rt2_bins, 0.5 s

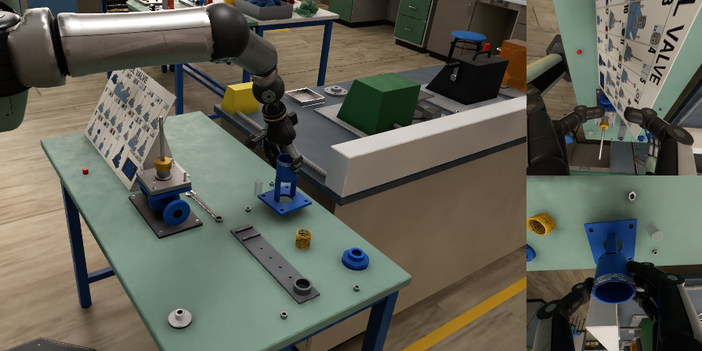R 725 -147 154, 34 0 -94, -3 100 -1, 52, tips 0 -36 144, 23 25 146, 0 34 146, -23 24 146. L 464 301 302, 0 -25 -97, 100 0 0, 24, tips 0 22 129, 23 -102 130, 0 -20 131, -23 -102 130. Base. Camera -8 -1040 778, 51 70 -50, 83 -56 7

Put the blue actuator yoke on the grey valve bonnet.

0 98 138 169 129 129 182 180 128 128 128 128 128 128 128 128 128 128 128 128 128 128 128 128 128 128 206 128 128 128 128 128 128 128 128 128 128 128 128 128 128 128
